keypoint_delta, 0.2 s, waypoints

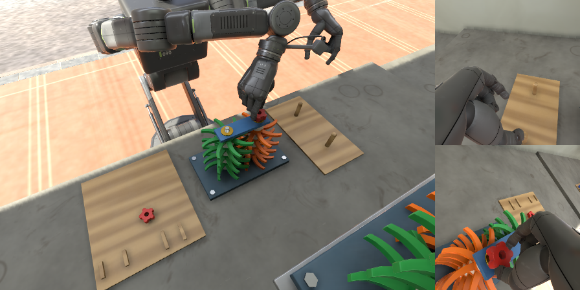R 102 425 427, 0 100 0, -51 0 -86, 13, tips 14 27 124, 15 65 126, 7 45 63, -10 43 56, -22 42 51. L 317 392 636, -23 87 -45, -89 0 46, 33, tips 15 -14 124, 15 -80 125, 7 -43 74, -10 -40 66, -21 -39 60. Base. Camera 626, -1 80 60, 100 1 0

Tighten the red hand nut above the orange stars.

R501500500502500504499500496t500500499i500500500m500500501r500500500l500500500 L501500500495500503503500499t500499500i500500500m500500500r500500500l500500500 B500500500
